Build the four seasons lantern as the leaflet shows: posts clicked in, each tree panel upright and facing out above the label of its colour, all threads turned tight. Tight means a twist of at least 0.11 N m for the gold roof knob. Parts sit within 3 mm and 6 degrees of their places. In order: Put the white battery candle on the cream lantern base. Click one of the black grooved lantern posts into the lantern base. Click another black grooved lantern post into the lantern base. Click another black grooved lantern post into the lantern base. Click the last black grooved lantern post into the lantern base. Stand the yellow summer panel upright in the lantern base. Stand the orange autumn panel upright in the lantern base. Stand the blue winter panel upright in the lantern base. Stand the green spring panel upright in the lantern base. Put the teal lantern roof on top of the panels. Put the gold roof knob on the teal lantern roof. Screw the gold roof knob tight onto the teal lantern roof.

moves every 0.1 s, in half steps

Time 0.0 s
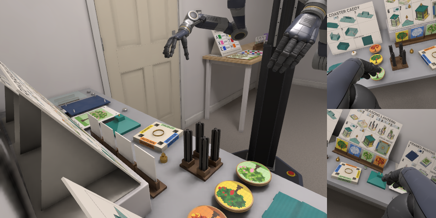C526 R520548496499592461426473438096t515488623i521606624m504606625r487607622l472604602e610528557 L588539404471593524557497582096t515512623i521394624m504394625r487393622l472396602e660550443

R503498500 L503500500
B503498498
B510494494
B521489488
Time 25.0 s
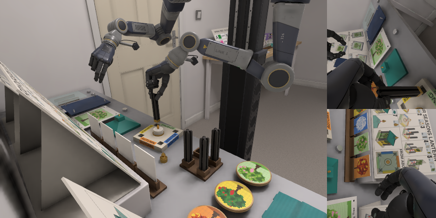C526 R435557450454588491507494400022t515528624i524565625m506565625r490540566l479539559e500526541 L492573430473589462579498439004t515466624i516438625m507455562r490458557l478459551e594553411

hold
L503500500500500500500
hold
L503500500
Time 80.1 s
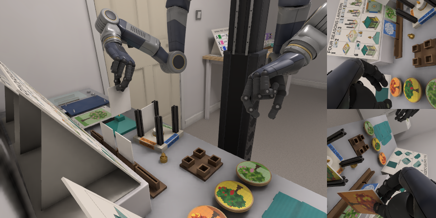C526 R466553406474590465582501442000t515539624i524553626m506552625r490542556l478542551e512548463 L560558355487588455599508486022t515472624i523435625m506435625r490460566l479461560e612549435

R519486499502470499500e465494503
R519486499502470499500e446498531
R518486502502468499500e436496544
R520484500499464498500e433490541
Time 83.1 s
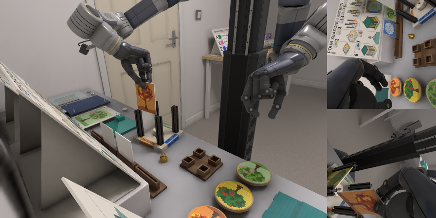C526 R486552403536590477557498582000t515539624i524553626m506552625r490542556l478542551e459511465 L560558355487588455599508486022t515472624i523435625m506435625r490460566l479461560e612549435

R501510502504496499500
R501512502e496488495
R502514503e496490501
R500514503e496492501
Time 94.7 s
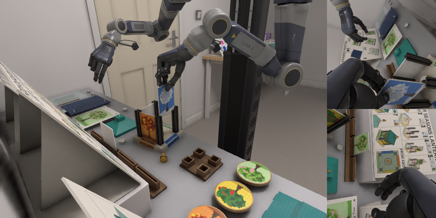C526 R435558450454588492507494400022t515528624i524565626m506565625r490541565l479539560e497521543 L503556405466589470577508437000t515460624i524447625m506446625r490457556l478458551e601554413

hold
hold
L503516500
L503536500
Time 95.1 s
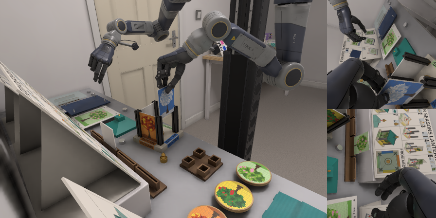C526 R435558450454588492507494400022t515528624i524565626m506565625r490541565l479539560e497521543 L503559405466589470577508437000t515460624i524447625m506446625r490457556l478458551e602553414

L503550500
L503558500
L504564499
L503560500
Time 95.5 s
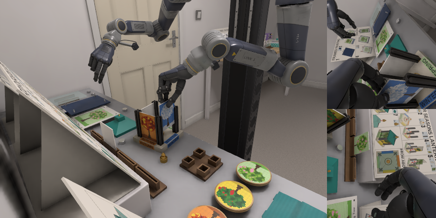C526 R435558450454588492507494400022t515528624i524565626m506565625r490541565l479539560e497521543 L503572405467589470577508437000t515460624i524447625m506446625r490457556l478458551e608553418

L503550500
L503538500
L503528500
L503518500
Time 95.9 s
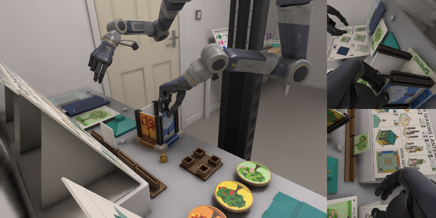C526 R435558450454588492507494400022t515528624i524565626m506565625r490541565l479539560e497521543 L503580405467589470577508437000t515460624i524447625m506446625r490457556l478458551e611552420

L504508499
hold
L503500500
L503500500500502500500
hold
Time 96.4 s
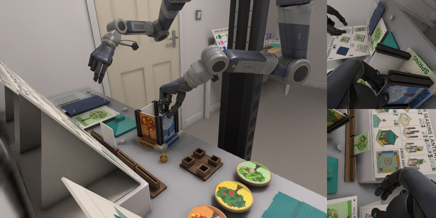C526 R435558450454588492507494400022t515528624i524565626m506565625r490541565l479539560e497521543 L503581405466589470577508436000t515460624i524447625m506446625r490457556l478458551e611552421

hold
R508500484500506500500 Lt501491497i499506498m500504498
R514504465500514497500 L503498500t500497499i499502499m500501499
R522510442501522494500 Lt500501500i500499500m500499500
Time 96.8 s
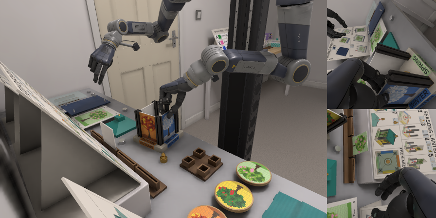C526 R436558447455589494502494400022t515528624i524565626m506565625r490541565l479539560e496523540 L503580405466589470576508436000t515460624i524446625m506446625r490457556l478458551e611552420

R525514425501530494500 L503496500t500502500i500498500m500498500
R528512419501534494500 L503478500t500503500i500497500m500497500
R529512417503534493500 L505458496500498503500t500504500i500496500m500496500
R529514417503534493500 L517442483500488503500t500507500i500493500m500493500r500500503l500502504
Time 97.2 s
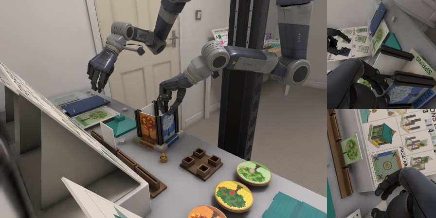C526 R441562429460591506478496403022t515528624i524565626m506565625r490541565l479539560e491536522 L503576405466589470577508436005t515463624i524443625m506443625r490457556l478458551e610553420

R528516419500534493500 L534438465501476502500i500494500r500501504l500501503
R528516419498534494500 L553452447501472502500r500502507l501502506
R529514417498532494500 L565470433501474502500r500501504
R529514417498532494500e465496407 L569478428501474502500r500500504l500500503
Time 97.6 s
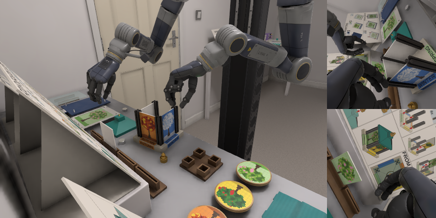C526 R447566412468594515454498411022t515528624i524565626m506565625r490541565l479539560e486542500 L514566394471589465587510452016t515469624i524437625m506437625r490459562l479461556e615551425

R528516419498534494500e462486406 L568480427501474502500r500500502l500500502
R526516420498532494500 L566482428500476503500r500500502l500500502
R523516426496530495500 L566482428500476503500r500500502
R518518450498524497500 L566480430501474502500r500500502
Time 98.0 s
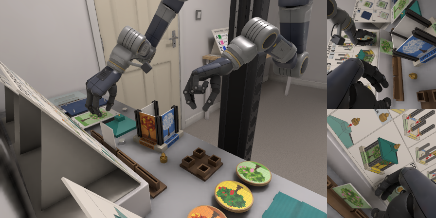C526 R452570394477595521433500426022t515528624i524565626m506565625r490541565l479539560e480539480 L528561377476589460594512469017t515469624i524437625m506437625r490459565l478461559e617549432

R510520476498516497500 L563480433500476500500r500501501
R504514492497508500500 L551486448500480500500r500501501
L536488464498486501500
L519494482
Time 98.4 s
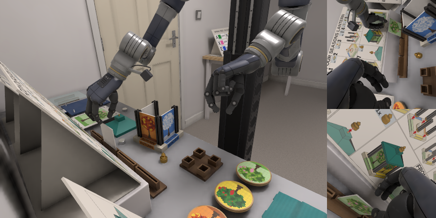C526 R453573391480596521427500431022t515528624i524565626m506565625r490541565l479539560e480539475 L540558365481588457598513484017t515469624i524437625m506437625r490460566l478460559e614549434

L506498495500498500500
hold
hold
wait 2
R500500503 L500500503
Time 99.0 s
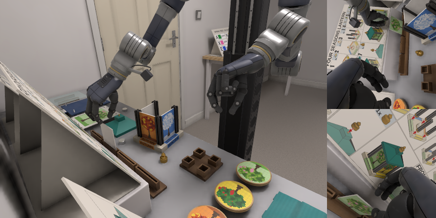C526 R453573391480596521427500431022t515528624i524565626m506565625r490541565l479539560e480539476 L540558364482589457598513485017t515469624i524437625m506437625r490460566l478460559e614549434

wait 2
R501498502
hold
Lt500501500i500499500
Lt500505502i500493502m500503498
Lt500518503i498480503m499514486
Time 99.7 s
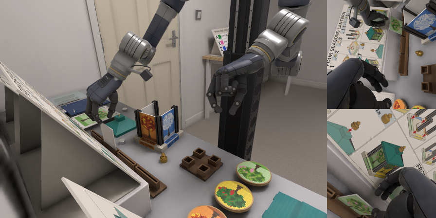C526 R453573391480596521427500431022t515528624i524565626m506565625r490541565l479539560e480539476 L540558364482589457598513485021t515472625i524433627m506439624r490460566l478460559e614549434

Lt500531502i495468501m499518468
Lt500535498i495467497m500514458
Lt500527496i494477496m501507468
Li495489496m501501485
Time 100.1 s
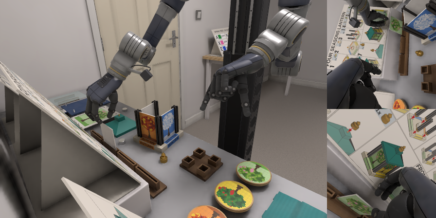C526 R453573391480596521427500431022t515528624i524565626m506565625r490541565l479539560e480539476 L540558364482589457598513485067t515509624i517396625m506457580r490460566l478460559e614549434

Lm500501494
Lm500499495
Li500497499
hold
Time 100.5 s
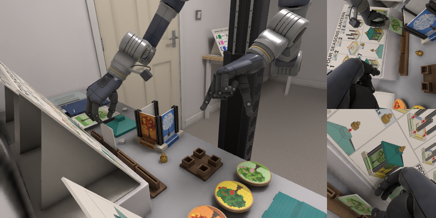C526 R453573391480596521427500431022t515528624i524565626m506565625r490541565l479539560e480539476 L540558364482589457598513485070t515513623i515398625m506456574r490460566l478460559e614549434

hold
hold
hold
R502512503t500502500i500498500m500499500
R504524505t501506499i500496499m500497499l500500499
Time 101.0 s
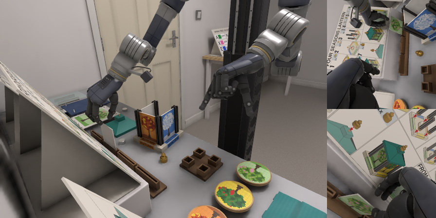C526 R453575391480596521428500431020t515529624i524564626m506565625r490541565l479539560e480539476 L540558364482589457598513485071t515513623i515396624m506456574r490460566l478460559e614549434

R502532506t500503500i500498500m500499500
R499532506t500500501m500499500l501500500
R499528506i500501500
R498522504499500498500t500499500
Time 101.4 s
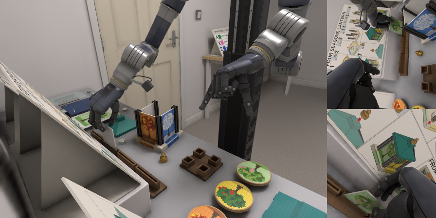C526 R453581392480596521427500431018t515530625i524563625m506563625r490541565l479539560e483541478 L540558364482589457598513485071t515513623i515396624m506456574r490460566l478460559e614549434

R500512503
R501504502500500500500
hold
R503498500
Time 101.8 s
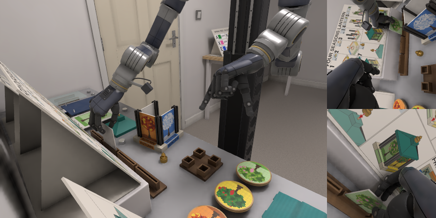C526 R453583392480596521427500431017t515531624i524563625m506563625r490541566l479539560e483541478 L540558364482589457598513485071t515513623i515396624m506456574r490460566l478460559e614549434

hold
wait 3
R501500502t500504500i500496500m500495500 Lt500490502i500505501
hold
Rt500504500i500496500m500495500 Li500505500
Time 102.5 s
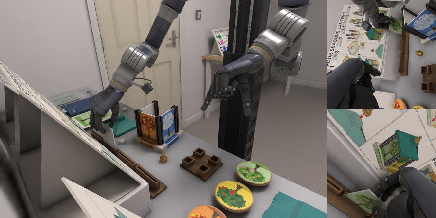C526 R453583392480596521427500431012t515533624i524560625m506560625r490541566l479539560e483541478 L540558364482589457598513485061t515505624i515403626m506456574r490460566l478460559e614549434

R501500502t500504500i500495500m500495500 Lt500495500i500500499
Rt500504500m500495500
Rt500504500i500495500m500495500 Li500496498
Rt500504500i500495500m500495500
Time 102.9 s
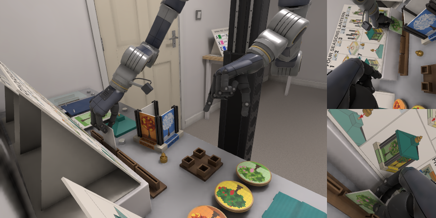C526 R453583392480596521427500431002t515537624i524555625m506554625r490541566l479539560e483541478 L540558364482589457598513485054t515500625i515407627m506456574r490460566l478460559e614549434

Rt500502500i500495500m500498500
Rt500504498i499499499m500498498 Lt500499500i500493498
R501496502t501510496i499498498m500496497r500500498l500500498 Lt500494501i500498500m500500499r500500499
R501482502t502515494i498496497m499494496r500500497l500500497e488492497 Lt500501500i500496498m500500501r499500500
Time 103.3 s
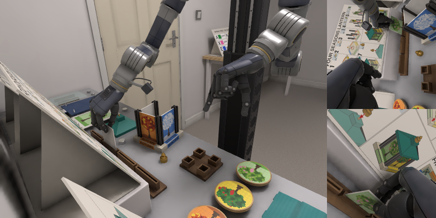C526 R453583392480596521427500431000t515538624i523553625m506553625r490541565l479539559e483541478 L540558364482589457598513485053t515499625i515405627m506456574r490460566l478460559e614549434

R501460502 Lt500502500m500500501r499500500
R501436502t501512496i499495498r500500497l501500497 Li500500498m500500501r500500501
R502416503500498500500r500500497 L501498502t500498500i499500500r501500500
R505406504500494500500i499494498l501501498 Lt500492500i500507501m500500498r500500498l501500499
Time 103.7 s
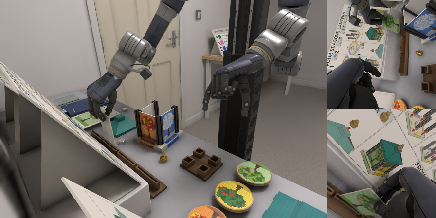C526 R453570392480596521428500431000t515540624i523554625m505553625r491541561l480539555e480539477 L540558364482589457598513485055t515500625i515404625m506456575r490460566l478460559e614549434

R513408508502494499500r499500497l500500498e469474485 Lt500501500i500501500m500500499r500499500l501500501
R531420519502494499500e480480492
R553436533500494500500r500501497l500500498e494496502 Lm500500501r500500501
R569462544500494500500 Li500499500
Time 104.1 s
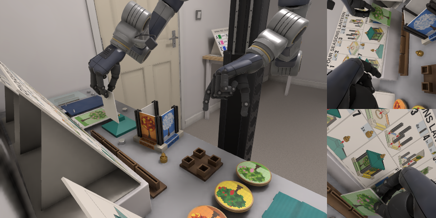C526 R459552396479596520431500427000t515540624i523554625m505553625r490541558l479539553e476535476 L540558364482589457598513485054t515500625i515406625m506456574r490459566l479460560e614549434

R579484552502494499500
R583496554502494499500r499501498l500501499
R585500552502496499500e531522519
R585500552502496499500e530520518
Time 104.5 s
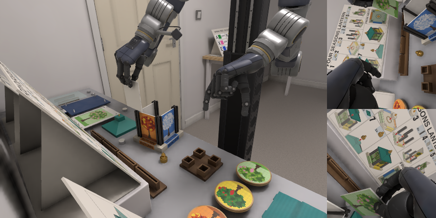C526 R477550407479596519435500424000t515540624i523554625m505553625r490542556l479540552e482541480 L540558364482589457598513485055t515501625i515405625m506456574r490460566l479460560e614549434

R581500550502496499500e531520515
R572500545502496499500r500501499l500501499e527518510
R562500539500496500500e530518508
R556502533500496500500e568534513
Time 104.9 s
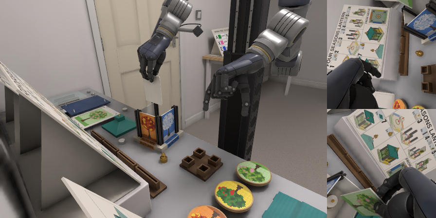C526 R493550417478596518438500422000t515540624i523554625m505553625r490543556l478541551e489545483 L540558364482589457598513485055t515501625i515405625m506456574r490460566l479460560e614549434

R548500529e592538518
R538500525502498499500e573526516
R519500513e536512509
hold
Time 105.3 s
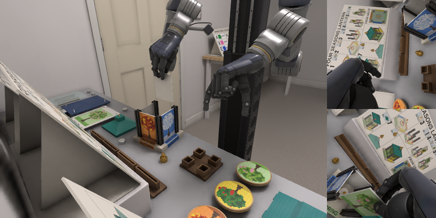C526 R501550421478596518439501421000t515540624i523554625m505553625r490543555l478541551e504551486 L540558364482589457598513485055t515501625i515405625m506456574r490460566l479460560e614550434

R498500501
hold
hold
R504502502498496501500e522506514
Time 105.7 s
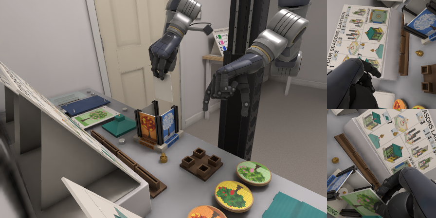C526 R500550421479596518439501421000t515540624i523554625m505553625r490543555l478541551e504551486 L540558364482589457598513485055t515501625i515405625m506456574r490460566l479460560e614550434

R504506502498494501500e543510526
R504506505498494501500e551508530
R503504500497494502500t500511496e539506526
R502502499495494504500e498500518
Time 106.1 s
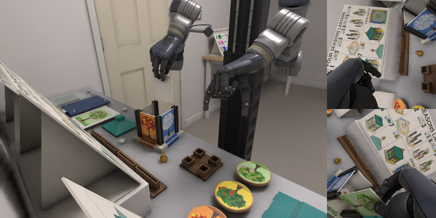C526 R501551421477596515443499418000t515540624i523554625m505553625r490543555l478541551e513552492 L540558364482589457598513485055t515501625i515405625m506456574r490460566l479460560e614549434

R500504500497494502500
R501510502
R501514502
R502516503
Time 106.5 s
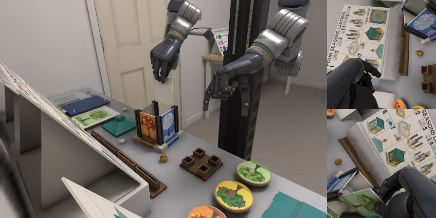C526 R501553421475596513445498417000t515540624i523554625m505553625r490543555l478541551e506551494 L540558364482589457598513485055t515501625i515405625m506456574r490460566l479460560e614549434

R502514503
hold
hold
hold
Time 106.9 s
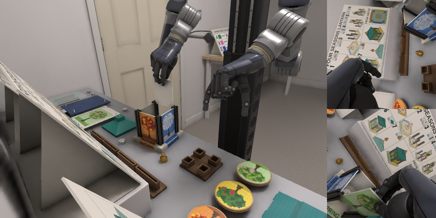C526 R501555421475596514445498417000t515540624i523554625m505553625r490543555l478541551e502550496 L540558364482589457598513485055t515501625i515405625m506456574r490460566l479460560e614549434

R503516500
R501536502
R500552503
R500560503
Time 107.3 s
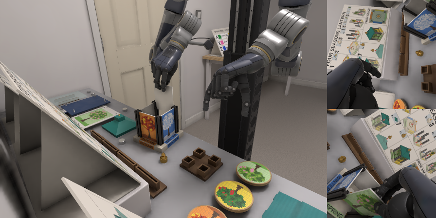C526 R501563421475596514445498417000t515540624i523554625m505553625r490543555l478541551e495547499 L540558364482589457598513485055t515501625i515405625m506456574r490460566l479460560e614549434

R501562502
R501560502
R502550503e484488516
R501538502e493494510
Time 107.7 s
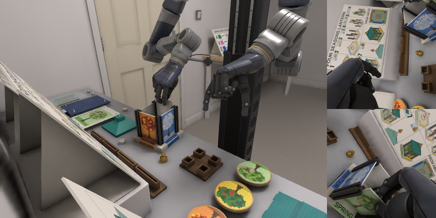C526 R501576421475596514445498417000t515540624i523554625m505553625r490543555l478541551e489543503 L540558364482589457598513485055t515501625i515405625m506456574r490460566l479460560e614549434

R501528502e495496506
R501520502
hold
R501502502
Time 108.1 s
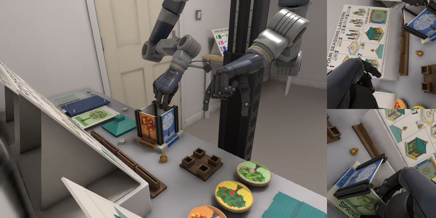C526 R501580421475596513445497417000t515540624i523554625m505553625r490543555l478541551e488543504 L540558364482589457598513485055t515501625i515405625m506456574r490460566l479460560e614549434

hold
R501500502
Rt500509497i499495498m500496498
Rt500503499i500498499m500499499
R501498502t500499500i500501500m500501500
Rt500498500i500502500m500502500
R501496502t500497500i500503500m500503500
R501480502t500496500i500504500m500504500
R500464503500496500500t500488500i500512500m500513500r500499504l500500503
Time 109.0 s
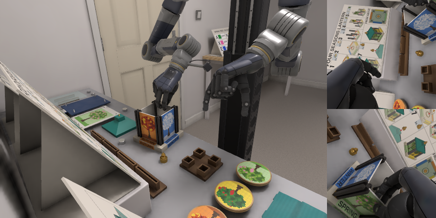C526 R501578421475596514445498417005t515536624i523557625m505556625r490543555l478541551e489543503 L540558364482589457598513485055t515501625i515405625m506456574r490460566l479460560e614549434

R489452505501478502500t500480500i500518500m500519500l500499503
R474452511501460504500t500480500i500520500m500520500r500498507l501498506
R448474523502450506500m501514500r500499503l500499504
R427500533502446506500r500500502l500500503e412374593
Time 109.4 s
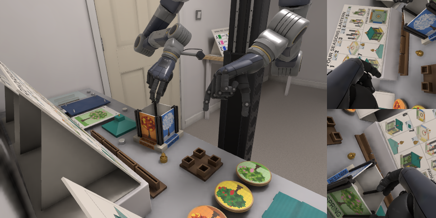C526 R494570423470595508469497405047t515516624i523578625m506578625r490541562l478539556e476532511 L540558364482589457598513485055t515501625i515405625m506456574r490460566l479460560e614549434

R418514537504444505500r500500502l500500502e429352596
R416518538504444505500r500501503e443340578
R415516536501446504500r500500502e455336550
R414516535498446504500r500500502l501500501e463342517
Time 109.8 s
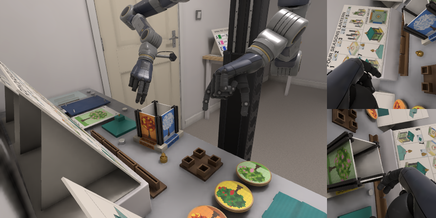C526 R475573431465593496511499401052t515513624i523580625m507580625r490541564l478540558e463498527 L540558364482588457598513485055t515501625i515405625m506456574r490460566l479460560e614549434

R412518536498446504500l501500501
R416524534499444506500
R431534527497446507500r500499501
R452544519496448505500
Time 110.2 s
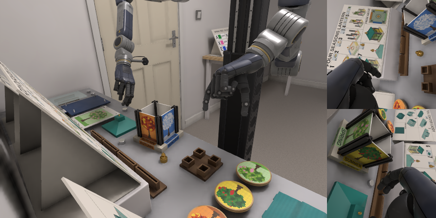C526 R457579437466592480550500413052t515513624i523580625m506580625r490541565l479539559e457474521 L540558364482589457598513485055t515501625i515405625m506456574r490460566l479460560e614549434

R476546515498458504500
R493538507500472503500
R501522504500486500500
R503506500
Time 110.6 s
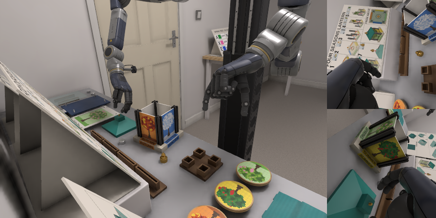C526 R454587439470591471569500427052t515513624i523580625m506580625r490540566l479539559e454477515 L540558364482589457598513485055t515501625i515405625m506456574r490460566l479460560e614549434

hold
R503498500501500502500
hold
R502500499t500504500i500496500m500496500
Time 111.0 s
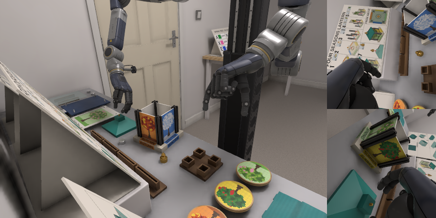C526 R454587439470591472569500428052t515513624i523580625m507580625r490540566l479539559e454477515 L540558364482589457598513485055t515501625i515405625m506456574r490460566l479460560e614549434

R502510496
R501520494t500501500i500500501m500500501
R500526493500498500500t501506500i500498500m500499500r500500499
R498530494t500501500i500499500m500498500r500501500
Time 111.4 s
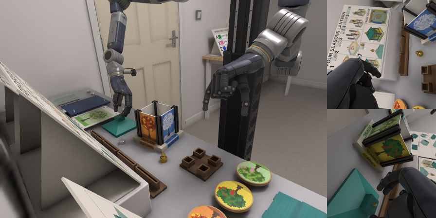C526 R453591438470591471569500428046t515517624i523578626m507578625r490540566l479539559e453481514 L540558364482589457598513485055t515501625i515405625m506456574r490460566l479460560e614549434

R498528497t500504500i500497499
R499520498t500499500i500499500m500499500r500500501
R502510499
hold
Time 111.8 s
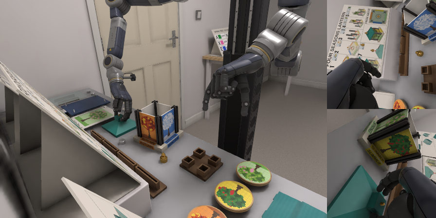C526 R453596437470591471570500428042t515519624i523575625m506576625r490540566l479539559e453485512 L540558364482589457598513485055t515501625i515405625m506456574r490460566l479460560e614549434

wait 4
R502498499
hold
hold
hold
Re503506508
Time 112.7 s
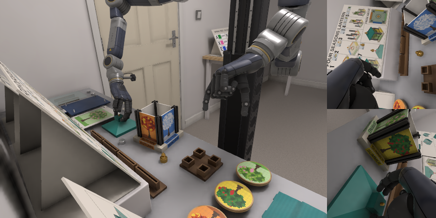C526 R453596437470591471570500428042t515518624i523575625m506576625r490540566l479539559e453485512 L540558364482589457598513485055t515501625i515405625m506456574r490460566l479460560e614549434

Re508514519
Re512522523
Re514524527
Re515522528
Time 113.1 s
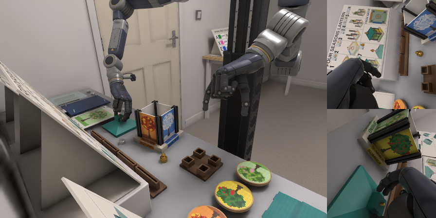C526 R453596437470591471570500428042t515518624i523575625m506576625r490540566l479539559e455489517 L540558364482589457598513485055t515501625i515405625m506456574r490460566l479460560e614549434

Re516524526
Re519528526
Re521530526
Re523532525
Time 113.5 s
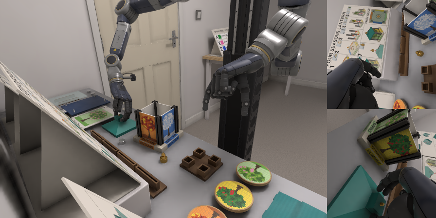C526 R453596437470591471570500428042t515518624i523575625m506576625r490540566l479539559e460495523 L540558364482589457598513485055t515501625i515405625m506456574r490460566l479460560e614549434

Re525534524
Re528538525
Re532542524
Re538548522
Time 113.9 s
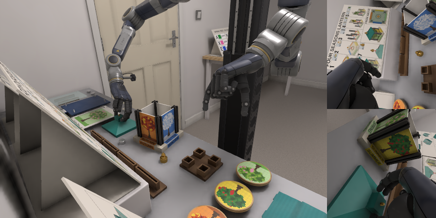C526 R453596437470591471570500428042t515518624i523575625m506576625r490540566l479539559e466504528 L540558364482589457598513485055t515501625i515405625m506456574r490460566l479460560e614550434

Re543554518
Re546556516
Rt500503500i500496500m500496500e547554511
Rt500504500
